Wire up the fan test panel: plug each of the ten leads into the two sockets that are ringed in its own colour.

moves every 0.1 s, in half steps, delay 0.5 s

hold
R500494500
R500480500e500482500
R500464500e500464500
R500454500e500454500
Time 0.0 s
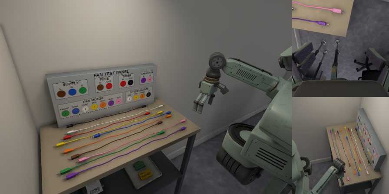C527 R582600415500600500574500567120e659569377

R500452500e500454500
R500458500e500456500
R500472500e502466501
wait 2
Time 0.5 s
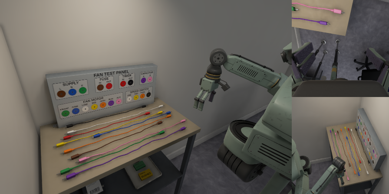C527 R582596415500600500574500567120e659565377

hold
hold
hold
B500501500
B500504498
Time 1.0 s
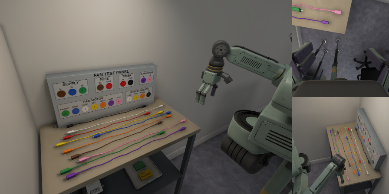C527 R582587414500600500574500567120e659555378

B500510496
B500517493
B501523491
B501527488
B501532486
B501536485
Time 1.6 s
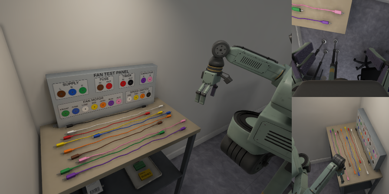C527 R582587414500600500575500567120e658556377

B501539484
B501541483
B501543482
B501543482
B501543482
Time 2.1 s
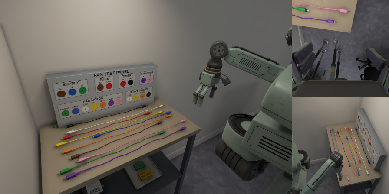C527 R577587408500600500577500564120e652556368

B501541483
B501540483
B501536485
B501532487
B501527489
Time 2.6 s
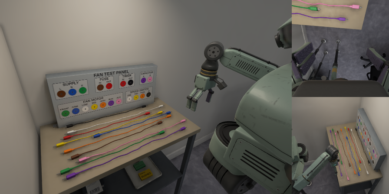C527 R568587398500600500580500560120e640556352

B501523490
B500517492
B500511495
hold
hold
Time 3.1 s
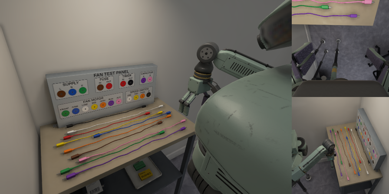C527 R558587387500600500584500554120e628556338

hold
hold
hold
R480490495503500503500
R459478490509500505500
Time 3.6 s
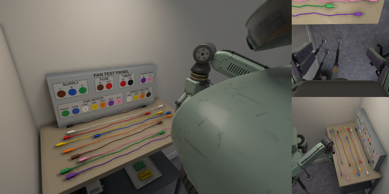C527 R554587383500600500585500552120e623556333

R433462481516500508500e486484516
R411452475521500512500e479482529
R399444473523500514500e472486549
R395442474522498516500e463492570
R391442472524498517500e447498590
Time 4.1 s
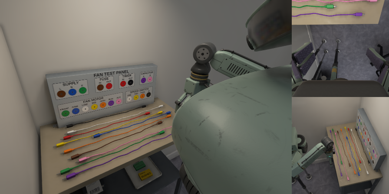C527 R554587383500600500585500552120e623555333

R392442470524498517500e433494593
R395444472522500516500e421488593
R403446474520500516500e418478575
R426458480517500512500e434478549
R450472486512498508500e457482525
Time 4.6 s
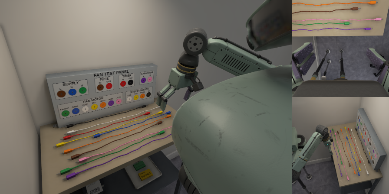C527 R530573377489598519585499552120e616551344

R475486493507498505500
hold
hold
hold
hold
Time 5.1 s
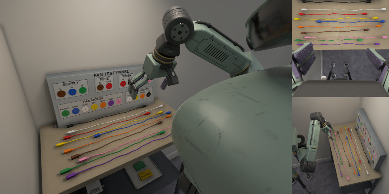C527 R505560370477590537585500552120e597546364

R481514506498494499460
R459530513498486499460
R431550522496470499460
R410566526497456497460
R398576530495446496460
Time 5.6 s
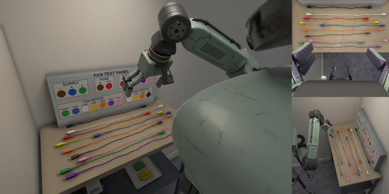C527 R501558369475588540585500553120e595545365

R396576529495446496460e429552562
R394576530498444495460e429554558
R396576529498444495460e423556551
R396576531498444495460e416558547
R395578533499444496460
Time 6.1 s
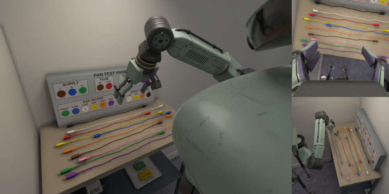C527 R491565373471589534576500565102e587550374

R396576531499444496467
R398576530499444496500
R396578531502444494500e397548515
R398578532502446494500e394538505
R400574531504448495500
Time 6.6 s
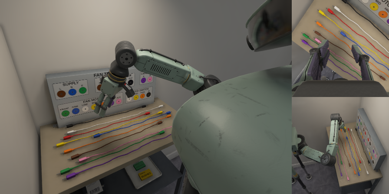C527 R461588381464593511530500595052e566564389

R407572529503450497500
R435560522503464499500
R461548514503478499500
R485526507
R495508502
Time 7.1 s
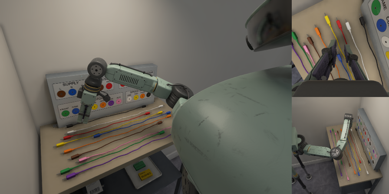C527 R434608390469595493480501598019e539577394

hold
hold
hold
hold
R499498502
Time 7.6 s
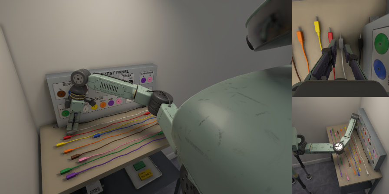C527 R419622394475596486453501588019e522585392

hold
hold
hold
R502514501
R504528501502498501500e508510503
R502532501e508512503
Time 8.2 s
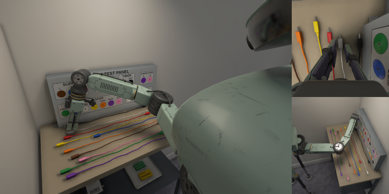C527 R419622394474596486454500589019e522585392

R502526501e506510502
R500516500
R500510500
hold
hold
R500500500500500500481
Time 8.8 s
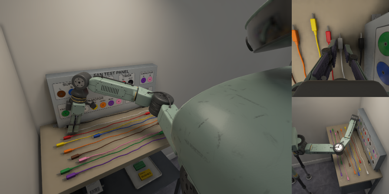C527 R419626395474596487453499588019e523586393

hold
hold
hold
hold
hold
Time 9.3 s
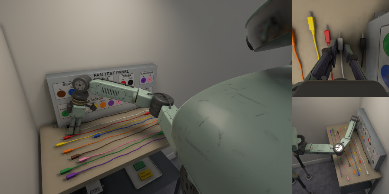C527 R419629395474596487453499588019e523587393

hold
hold
R500476500
R502452501500504500500
R504442506499518502500
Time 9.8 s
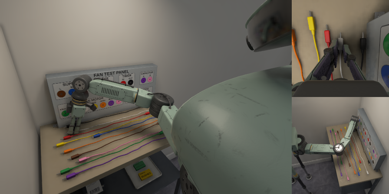C527 R419629395474596487453499588012e523587393

R509454510498534499500e515470501
R514466515500550500500e525468502
R517478519500560500500e527472503
R518486521500564500500e525478502
R518488521500566500500e521478501
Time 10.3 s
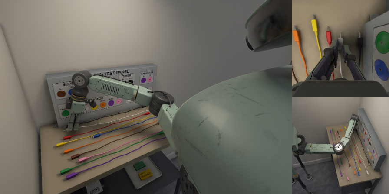C527 R419622395474596488455499590012e523585393

R519488519500564500500e522474499
R519490519500564500500e516472497
R520488522500566500500e508474496
R520488522500566500500e504474495
R521488520500566500500e500472494
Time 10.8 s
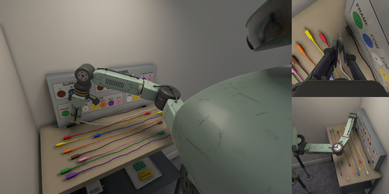C527 R423615399471596502504500600012e529578393

R521490520500564500500e498474493
R520492522500552500500e498480495
R522496523500542500500
R516498516500524500500
hold
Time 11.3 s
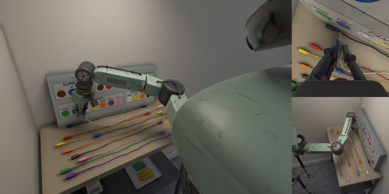C527 R429612405476595518559500580012e532571392

hold
hold
hold
hold
R499500502
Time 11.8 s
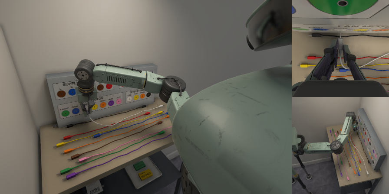C527 R433611410484595525584500554012e532567391

R496500505500502500500
R495500509
R495500509
R495500509
R495500509
R495500509
R494502511
R493502513503500503500
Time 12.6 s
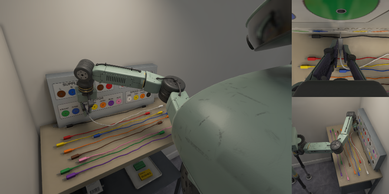C527 R433611410484595526585500553012e531567391

R493504513505500504500
R491504514507500505500
R490504516
R490504518507500505500
R490504518
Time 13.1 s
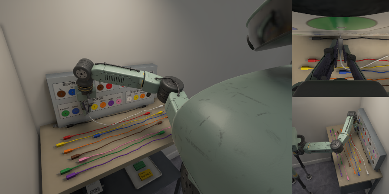C527 R431611412485596525585500553012e530567391

R490504516
hold
R494504511503500503500
R497502508499500502500
R499500504496502499500
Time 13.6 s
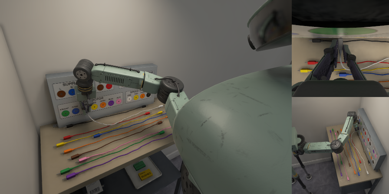C527 R431611413483595528585499553012e530568391

R500500500496502499500
R500500500498500499500
hold
hold
hold
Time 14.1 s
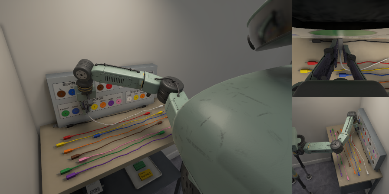C527 R431611413483595527584500554012e530568391

hold
R503502499
hold
hold
R500500500500500500500
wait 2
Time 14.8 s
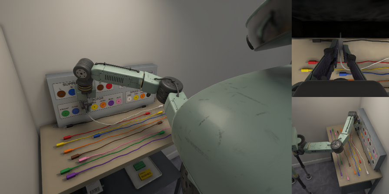C527 R431611413484595525585500553012e529568391

hold
R500500500500500500510
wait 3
R502494501
R508476503499504497500
R520462509499510497500
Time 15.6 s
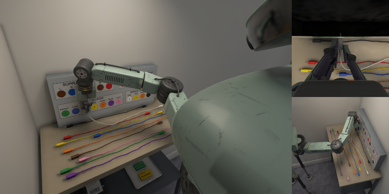C527 R431611413483595526584500553013e530568391

R549470524498520499500
R580488543500532500500e560488504
R605506558500542500500e579492505
R614514561500548500500e580498503
R620518563498550499500e578502500
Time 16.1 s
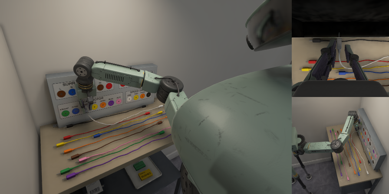C527 R432607414485595526586500552022e529567391

R618520563498550499500e575504497
R621520566501550498500e570506495
R620520563501550498500e564506493
R618520563500550500500e558504491
R618520563500550500500e555506490
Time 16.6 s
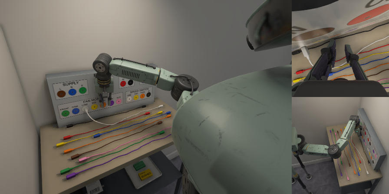C527 R456607427494595529598500520022e545565392

R620520563500550500500e548510491
R618520563501550498500e541510491
R618522563501550498500e535510491
R617522560500550500500e527512495
R611520558500546500500e523514495
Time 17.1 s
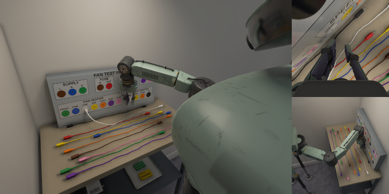C527 R484611442506596529598500479022e563566390

R604520554501542498500e516512497
R573526539501530498500e509512499
R539526522500516500500
R516516510500506500500
hold
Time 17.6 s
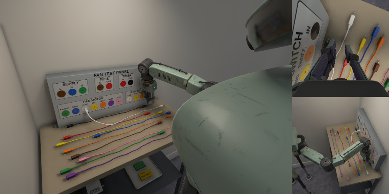C527 R519617460519596522575500434022e574569388

hold
hold
hold
hold
hold
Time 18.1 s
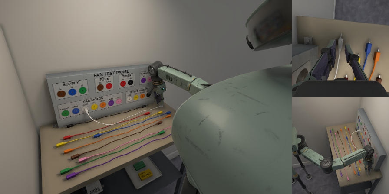C527 R533623467523596517561499421022e577572388

R497500501
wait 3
R501514498
R501526498
R502530501
R500524500
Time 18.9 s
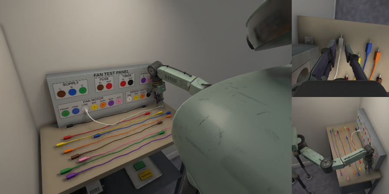C527 R532623467523596517561500421022e576572388

R500514500
R500508500
hold
R500502500
R500502500500500500478
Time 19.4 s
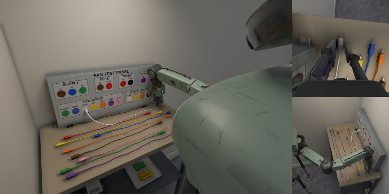C527 R533627467523596517561499421022e577575388

hold
hold
hold
R500500500
hold
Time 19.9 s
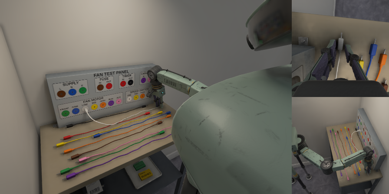C527 R533629467523596518561500421022e577576388

hold
hold
R496478499500496500500
R489458494500490500500
R471454486502470501500e507472492
